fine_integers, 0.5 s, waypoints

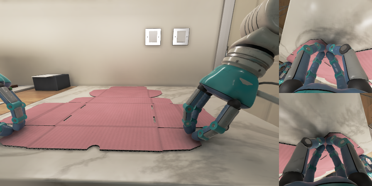R 381 -76 16, -3 46 -89, -5 89 46, 8, tips 0 -11 123, 11 0 123, 0 10 123, -11 0 123. L 355 289 17, 4 -45 -89, -7 89 -45, 9, tips 0 12 123, 11 0 123, 0 -11 123, -11 0 123. Base. Head 6 15. Camera 169 10 145, 96 10 -26, 10 -99 0
38056,-7572,1642,941,-30316,-7364,771,0,-1072,12323,1069,0,12299,0,1039,12289,-1069,0,12299,35533,28928,1673,-1150,30309,-7256,910,0,1179,12320,1073,0,12293,0,-1071,12342,-1054,0,12288,0,0,0,1031,2610

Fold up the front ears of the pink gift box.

38506,-13745,1428,939,-30268,-7407,1147,0,-1443,12429,1074,0,12286,0,1056,12293,-1074,0,12285,35838,22110,1267,-1113,30346,-7362,1480,0,1773,12613,1102,0,12308,0,-1028,12357,-1110,0,12301,5,0,-1,1033,2610
